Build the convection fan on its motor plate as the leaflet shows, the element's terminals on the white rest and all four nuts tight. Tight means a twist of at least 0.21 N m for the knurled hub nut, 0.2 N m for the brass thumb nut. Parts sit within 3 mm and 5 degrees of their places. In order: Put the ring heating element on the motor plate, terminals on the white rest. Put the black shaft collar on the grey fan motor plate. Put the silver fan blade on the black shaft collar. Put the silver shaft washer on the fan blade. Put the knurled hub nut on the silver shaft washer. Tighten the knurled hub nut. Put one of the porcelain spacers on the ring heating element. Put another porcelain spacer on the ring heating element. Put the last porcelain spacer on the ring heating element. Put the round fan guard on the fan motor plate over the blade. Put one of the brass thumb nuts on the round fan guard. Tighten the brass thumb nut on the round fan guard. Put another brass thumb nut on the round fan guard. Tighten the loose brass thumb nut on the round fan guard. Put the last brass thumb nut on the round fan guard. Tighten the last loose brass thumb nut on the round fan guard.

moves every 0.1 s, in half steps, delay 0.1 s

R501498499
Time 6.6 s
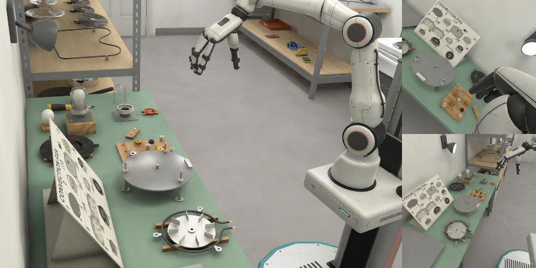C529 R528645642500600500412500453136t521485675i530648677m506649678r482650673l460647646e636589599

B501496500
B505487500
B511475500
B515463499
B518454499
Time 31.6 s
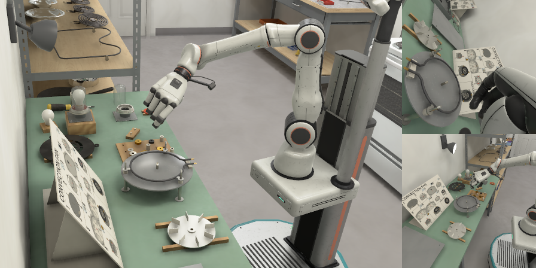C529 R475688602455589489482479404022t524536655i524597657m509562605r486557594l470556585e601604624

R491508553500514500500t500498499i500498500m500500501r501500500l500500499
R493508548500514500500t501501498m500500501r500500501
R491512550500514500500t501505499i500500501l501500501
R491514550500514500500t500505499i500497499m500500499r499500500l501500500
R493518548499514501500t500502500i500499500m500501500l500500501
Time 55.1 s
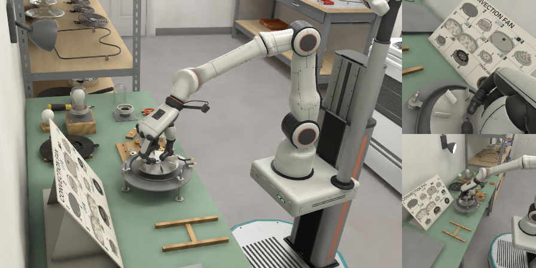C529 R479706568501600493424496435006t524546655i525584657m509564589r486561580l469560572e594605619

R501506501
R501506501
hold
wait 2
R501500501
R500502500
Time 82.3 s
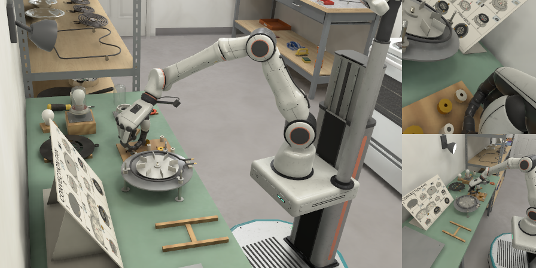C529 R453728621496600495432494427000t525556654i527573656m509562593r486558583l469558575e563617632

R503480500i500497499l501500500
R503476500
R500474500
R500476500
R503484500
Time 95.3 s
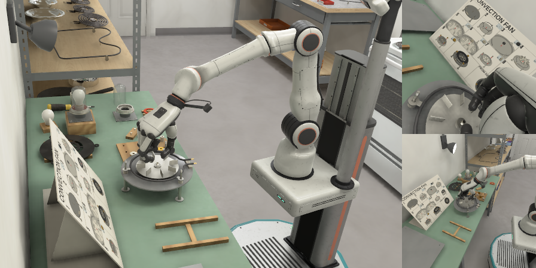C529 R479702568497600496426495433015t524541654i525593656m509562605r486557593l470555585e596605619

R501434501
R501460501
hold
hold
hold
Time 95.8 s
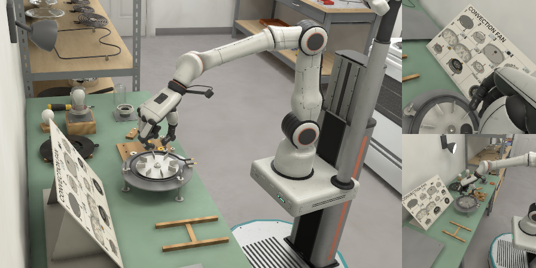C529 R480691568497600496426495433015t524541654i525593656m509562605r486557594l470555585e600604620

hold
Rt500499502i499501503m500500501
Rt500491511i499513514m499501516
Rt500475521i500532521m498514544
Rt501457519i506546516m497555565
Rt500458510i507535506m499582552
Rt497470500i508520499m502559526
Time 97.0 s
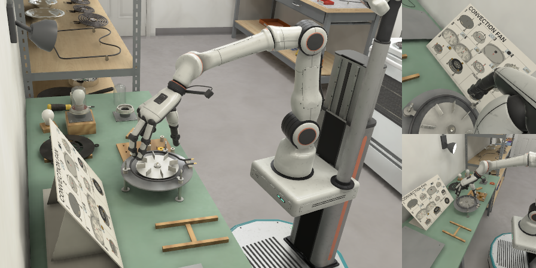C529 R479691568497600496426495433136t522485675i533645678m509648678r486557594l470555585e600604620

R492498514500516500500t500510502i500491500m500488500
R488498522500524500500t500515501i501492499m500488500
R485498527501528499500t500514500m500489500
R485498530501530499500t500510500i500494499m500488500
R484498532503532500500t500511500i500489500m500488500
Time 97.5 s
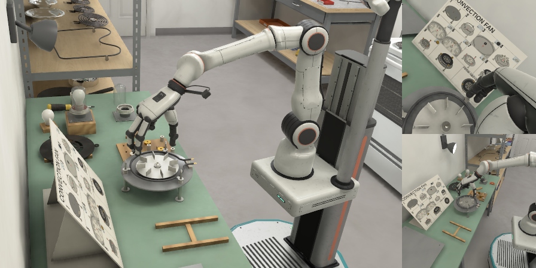C529 R476691573498600496414496449110t522502677i534634678m509631678r486557594l470555585e601604620

R484498532503532500500t500513500i500488500m500488500
R484498529501532501500t500511500i500489500m500488500
R482498530501532501500t500510500i500488500m500488500
R482498530503530500500t500510500i500488500m500488500
R482500530503530500500t500509500i500488500m500488500
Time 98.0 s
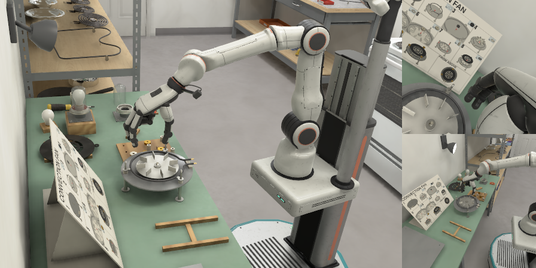C529 R472691581497600497403497476074t522518677i534615678m509612678r486557594l470555585e601604620

R484500532503532500500t500509500i500488500m500488500
R484498532501532499500t500509500i500488500m500490500
R482496530501532499500t500510500i500494500m500495500
R484500532503532500500t500510500i500494500m500497500
R484502532503532500500t500501500i500498500m500498500
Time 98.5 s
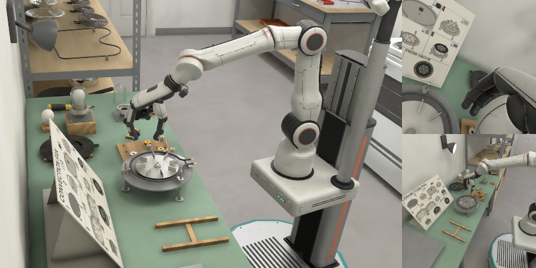C529 R467691589498600497400498506043t522533677i534599678m508597678r486557594l470555585e599604619

R482502530503532500500t500503499i500494499m500496499r500501496l500501497
R482502530503532497500t499500500i500499500m501500500r500500501l501500500
R484506532503532497500t500505500i500498500m500499500r500500499l501500500
R484510532503532500500t500501500i500501500m500502500r500500502l500499502
R482514530503532500500t500501500m500501500r500500501l500500501
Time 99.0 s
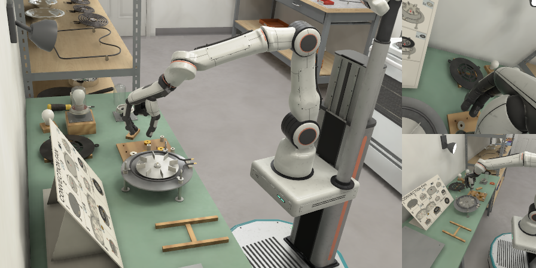C529 R462692596499600498406500533037t521537677i534595678m509594678r486557593l470556584e594605618

R482518530501530499500
R484526532501532499500
R484534532501532499500
R485542527500528500500
R489548523500522500500
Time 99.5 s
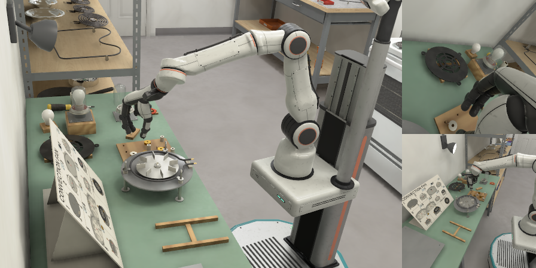C529 R458698605500600498420501559036t521538677i534595678m509595678r486557594l470555585e584608615

R493548516503516500500
R496544510503510500500
R500538506
R502536504500502500500
R501530501
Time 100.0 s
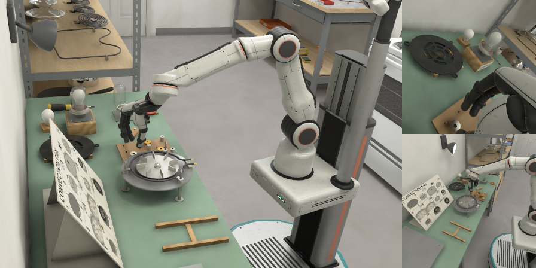C529 R455711608500600498428501570036t522538677i534595678m509595678r486557594l470555585e577610614

R501524501
R503514500
hold
R501498501
R501498501
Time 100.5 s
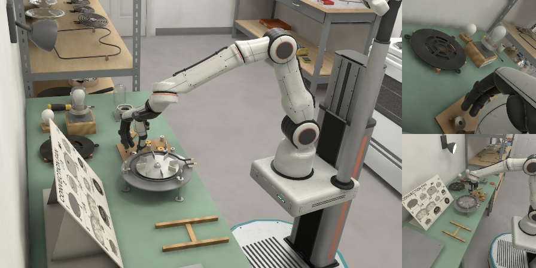C529 R455716609500600498429501570036t522538677i534595678m509595678r486557594l470555585e575611613

hold
R503504500
R501510499
R500516500
R500516500
R503516500
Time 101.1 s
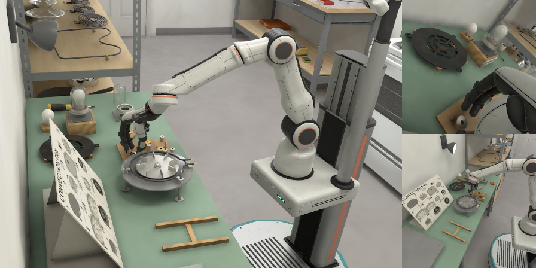C529 R455719608500600498428501570036t522538677i534595678m509595678r486557594l470555585e574612613

R503516500
R501510501
R501504501
hold
hold
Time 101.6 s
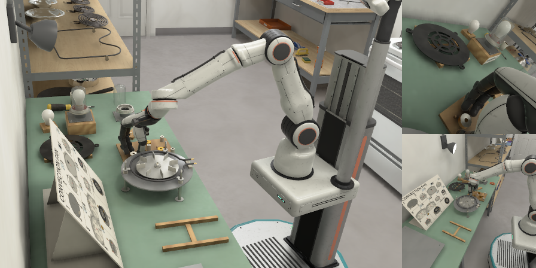C529 R455722608500600498429501570036t522538677i534595678m509595678r486557594l470555585e573612613

hold
Rt500505500i500496500m500495500
Rt500511500i500490500m500489500
Rt500512500i500489500m500488500
Rt500510500i500489500m500490500
Rt500502499i499501500m500500499r500500499l500500499
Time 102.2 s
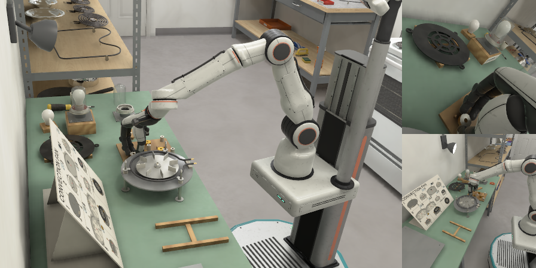C529 R455722608500600498429501570019t521546678i534586679m509586679r486557594l470555585e573612613

Rt501507497i499500499m500499498r500500496l501500496
Rt501512496i499498498m499497497
Rt501510496i499496498r500500496l501501496
Rt500511497i499493498m500493497r500500496l501501496
Rt500510497r500500496
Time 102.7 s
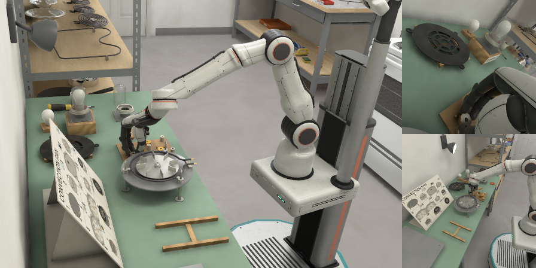C529 R455722608500600498429501570018t522548676i534587678m508587678r486557589l470556580e573612613

Rt500506499i499495499m500495499r500501496l500501497
Ri499496499r500501496l500501497
Ri499497499r500501496l500501497
Rt501508498r499501496l500501497
R501494501
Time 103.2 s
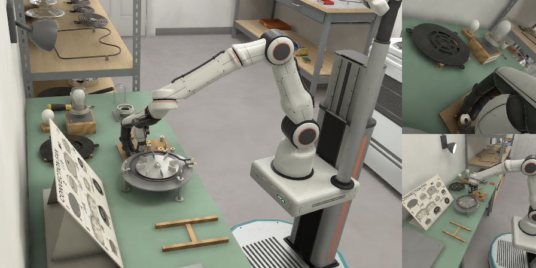C529 R455722608500600498429501570018t521547676i533586678m509586678r486558583l470558575e573612613

R501488501t500508498r499502498l500501498
R501482501
R501478499
R501476499r500502499
R501476501
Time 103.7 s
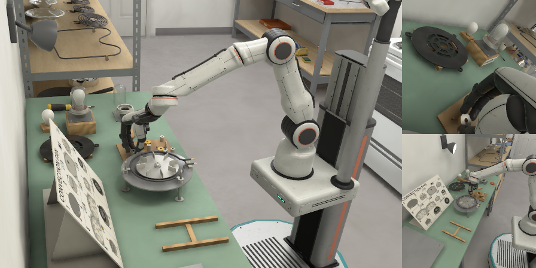C529 R455718608500600498429501570018t521547676i533586678m509586678r486560580l469559573e574612613

R501480501
hold
Rt500509498i500496499m500495498
hold
hold
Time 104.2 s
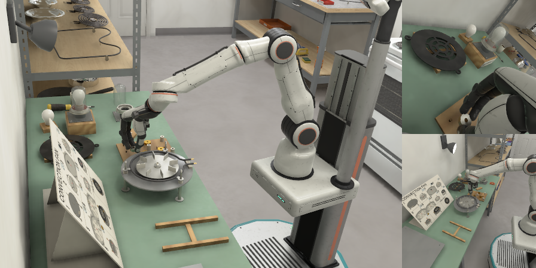C529 R455716608500600498429501570018t521547676i534586678m509586678r486561580l469559572e575611613

R504472498501498501500i499496499
R506444494501492501500t500510497
R514426483499480501500
R519426471500466500500i499495499m500494498
R526440464500456500500t501511497m500494497
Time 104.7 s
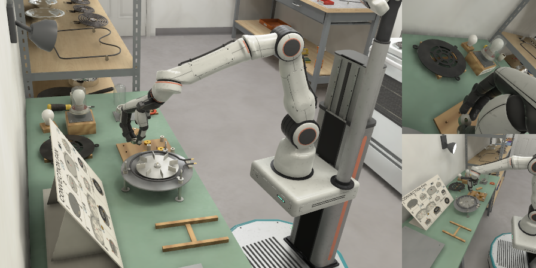C529 R457704605499600499421500562017t521547676i534586678m509586678r486561580l469559572e580609614

R529458458500452500500
R530472457500450500500i499495498
R529482455499448499500
R529490455499448499500
R529494458499450499500
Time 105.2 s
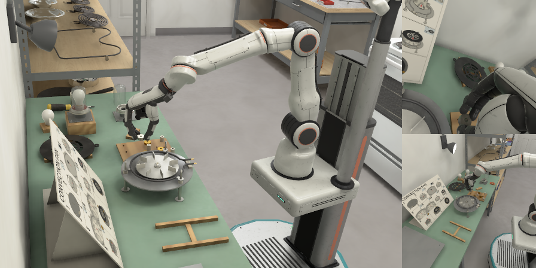C529 R464695594500600500402500520017t521547676i534586678m509586678r486561580l469559572e594605618

R530498457497448500500
R529498455497448500500
R530500457497450500500
R530500457496450499500
R527500457496448499500
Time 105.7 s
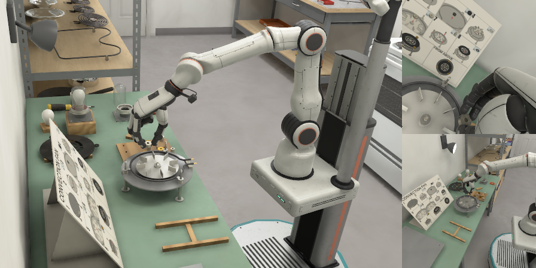C529 R473695580499600501406500467017t521547676i534586678m509586678r486561580l469559572e600604619

R527500457496448499500
R529502455496448499500
R529504458496452499500
R523514467496462499500
R516522477497474497500
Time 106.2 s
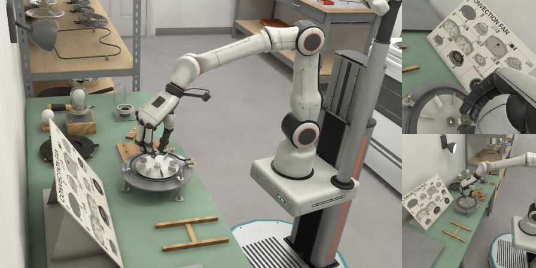C529 R479695570498600501428499431017t521547676i534586678m509586678r486561580l469559572e598604619

R508518488497486497500
hold
hold
hold
R503504503
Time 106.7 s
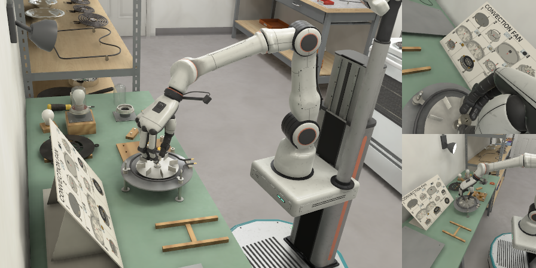C529 R480698568499600499434499425017t521547676i534586678m509586678r486561580l469559572e595605619

R503508503
R503508503500500497500
R501506501
R501506501
R501506501
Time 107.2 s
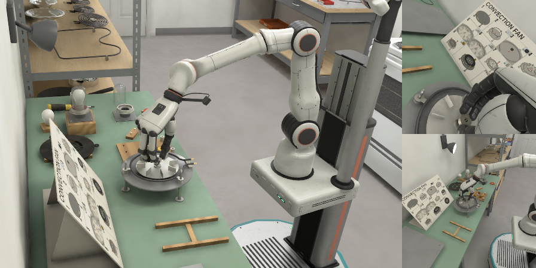C529 R481700568501600499434500425017t521547676i534586678m509586678r486561580l469559572e594605618

R501504501
R501504501
R501504501
R501504501
hold
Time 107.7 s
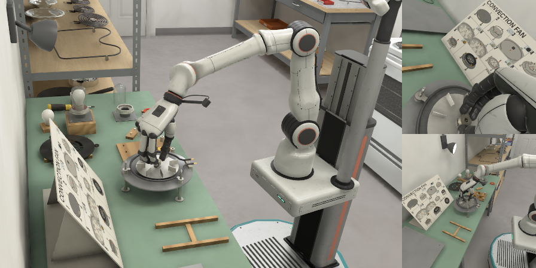C529 R481702568501600499434500425017t521547676i534586678m509586677r486561580l469559572e594605618

hold
R503500500500516500500
R503500500500532500500
R503498500500538500500
R503498500500538500500
R503498500501540501500
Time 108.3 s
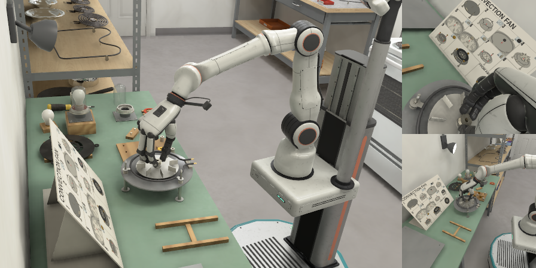C529 R481702568501600499421500438017t521547676i534586678m509586677r486561580l469559572e597605619

R503498500501538501500
R503498500501538501500
R503498500501536501500
R501498501501522501500
hold
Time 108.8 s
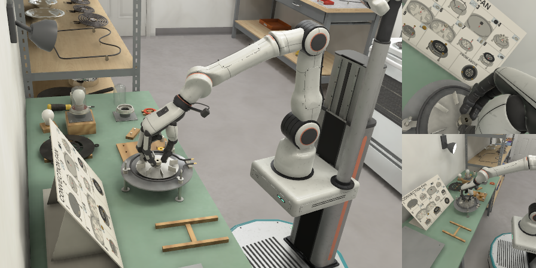C529 R481702568500600498404500472017t521548676i534586678m509586678r486561580l469559572e602604619

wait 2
Rt501505499i499497499m500497499
Rt499500500i500499500m500499500
Rt500499500i500501500m500501500
Rt500499500i500502500m500502500
Rt500498500i500502500m500502500
Rt500497500i500503500m500503500
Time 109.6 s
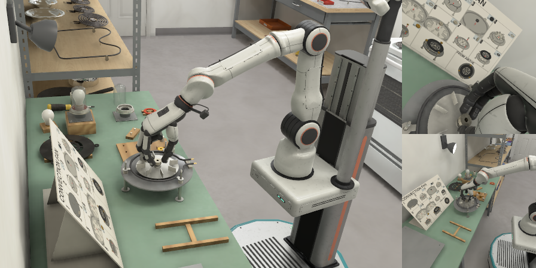C529 R481702568500600499404500473021t521546677i534588678m509588678r486561580l469559572e602604619

Rt500493500i500507500m500507500r500497504l500500503
Rm500505500r500496505l500499505
Ri500503500r500498509l501496506
Rr500499505l501498507
Rr500500503l500500504
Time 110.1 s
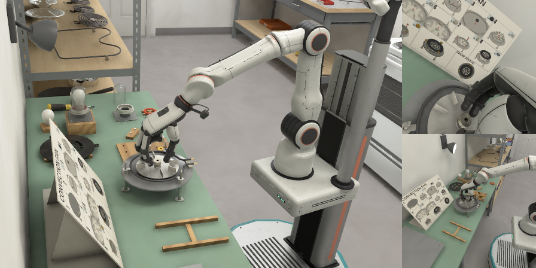C529 R481702568500600499404500473034t521539677i534595678m509594678r486558587l469556578e602604619

Rr500500503l500501504
R501500501500492500500r500500503
R501500501500478500500r500500503l501499503
R501498501500468500500r500500503l501499501
R500498500499466499500l501499501
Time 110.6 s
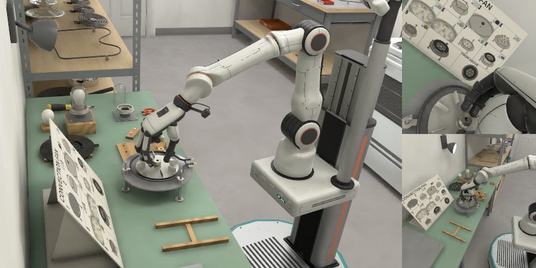C529 R481702568500600500407500463034t521539677i534594678m509594678r486557592l469556584e601604619

R499498501499466499500
R500498503497466500500
R501500501497466500500
R501498501497466500500
R500496500494474503500
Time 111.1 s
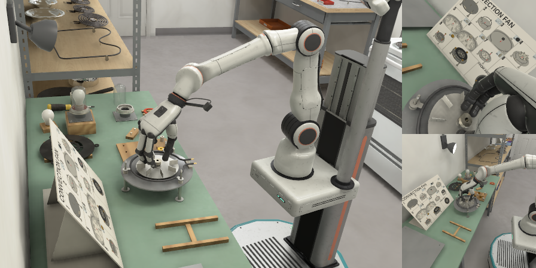C529 R481702568500600500424500435034t521539677i534594678m509594678r486557593l470555585e597604619

R501496501488488510500
R503494500482496516500
R501494501479500519500
R501494501481502517500
R501496501481502517500
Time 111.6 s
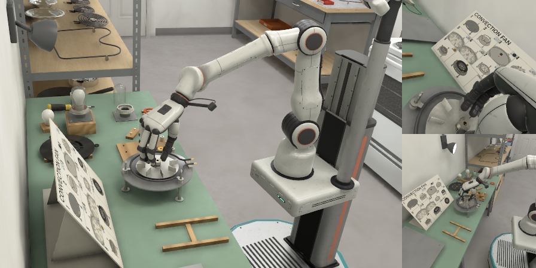C529 R480701567488598486431482430035t521538677i534594678m509594678r486557593l470555585e600604620

R503496497485500513500t501500500
R503498489t501502500
R502500480
R504502479t502505499
R501502479499498501500t502507499
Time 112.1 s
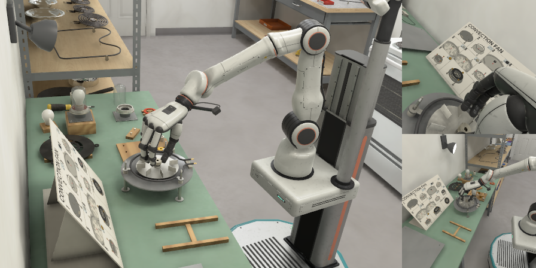C529 R480700564481596479433471432039t521534677i534594678m509594678r486557593l470555585e603604621

R497500480t501508499
R492500482t500508499
R490500485t499509498
R487500488500498500500t497508498
R484498491
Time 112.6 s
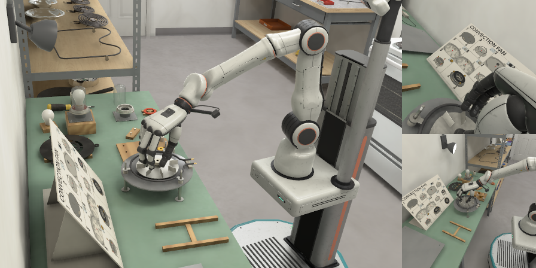C529 R479700559481596478434471431033t525540676i534594678m509594678r486557593l470555585e600604620

R483498495500498500500t495504499
R482498499
R482498505499498501500t494500500
R483500509t494497501
R485500510500498500500t494495501
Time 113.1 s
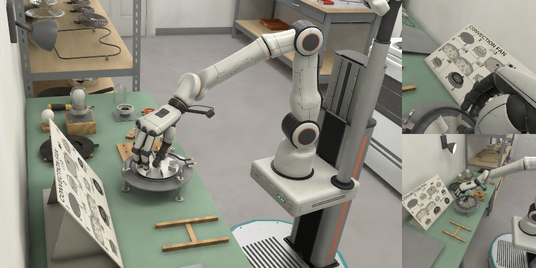C529 R475700559481596477434470431027t523546675i534594678m509594678r486557593l470555585e597605619

R488502513t494493501
R492502517t495491501
R495502520t496490502
R498502520500498500500t497488502
R503502520t499487502
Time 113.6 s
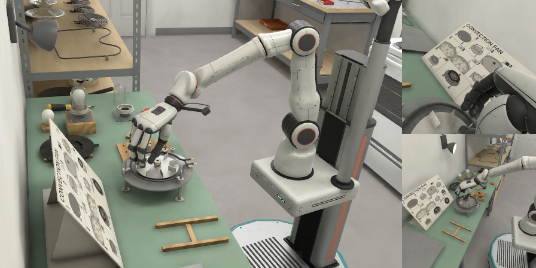C529 R472700562481595477435470430028t518545675i534594678m509594678r486557593l470555585e594605619

R508504518t500487502
R512504517500498500500t502487502
R516504512t504489502
R519502509501498499500t505493501
R520500508t506497501
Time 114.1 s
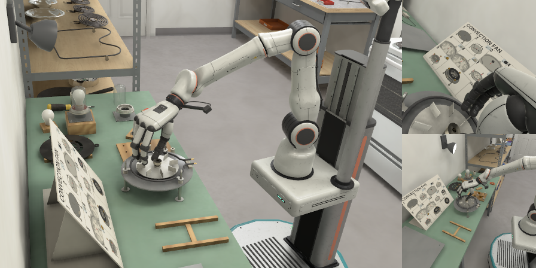C529 R473700566481595477436470429040t516533677i534594678m509594678r486557593l470555585e595605620

R520500505t507500501
R520500499t506503500
R518500495500498500500t504505500
R515498493t502506499
R514498488t502507499
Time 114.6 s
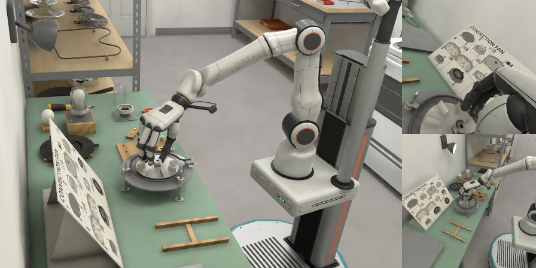C529 R478700567481596477437470428042t522531678i534594678m509594678r486557593l470555585e599604621

R511498488t502508499
Rt502508499
R503498497t502509498
Rt501509498
Rt501509498
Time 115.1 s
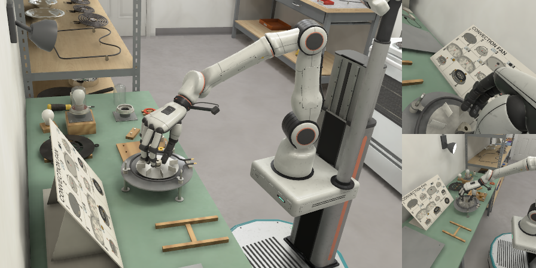C529 R480701565482596477437471428038t523535677i534594678m509594678r486557593l470555585e601604621

Rt500509498
R501496493t500510498
R502496486
R501496482500498500500t499510498
R497496480t499510498
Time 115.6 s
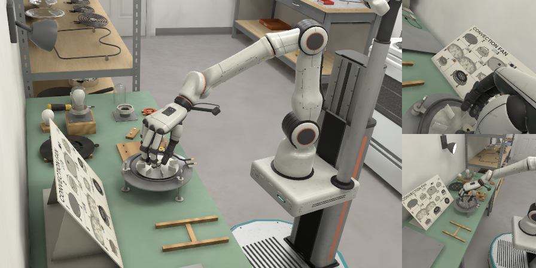C529 R481701563482596477437471428036t523537677i534594678m509594678r486557593l470555585e601604621

R492496482t498510498
R490498485
R487498490499498501500t497505499
R486498492t496502500
R483498495t496499500
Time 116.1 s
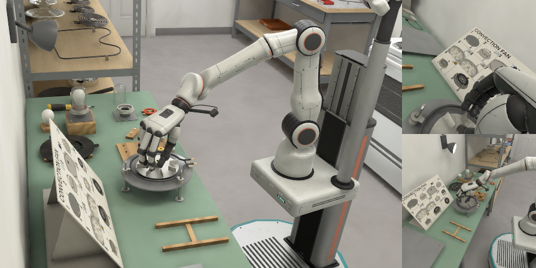C529 R479701559482596477438471427027t523546675i534594678m509594678r486557593l470555585e598604619

R482500499500498500500t496497500
R482500502t496496501
R482500508t496495501
R485500510t495493501
R486500515t495492501
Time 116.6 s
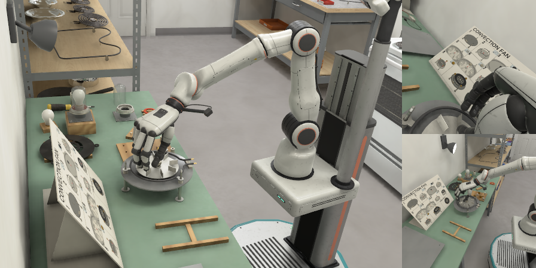C529 R474700558483596477438471427027t523546675i534594678m509594678r486557593l470555585e594605619

R489502517501498501500t495490501
R492502520t495489502
R496504521500498500500t496487502
R501504523t497486502
R506504522500498500500t499485503
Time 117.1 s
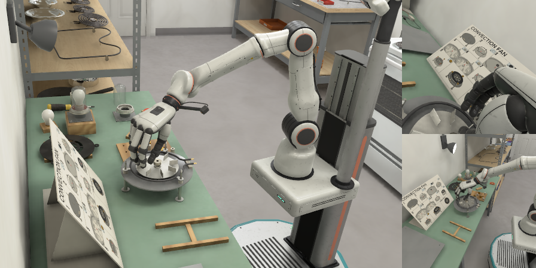C529 R472700562483596476439471426028t518545675i534594678m509594678r486557593l470555585e592605619

R512504519t501485503
R515502514t504489502
R516500512t506495501
R519500509500498500500t506499500
R520500505t506501500
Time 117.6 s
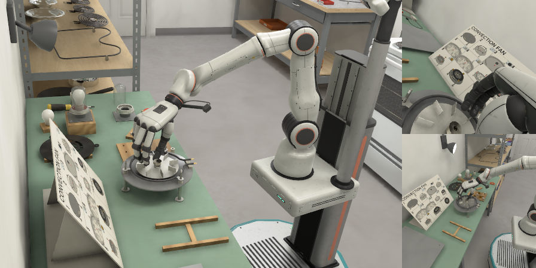C529 R474701566482596476440471425043t518530678i534594678m509594678r486557593l470555585e594605620

R520498499t505504500
R517498497t504506499
R517498494t503507499
R515500490t503508499
R512498487500498500500t503508499
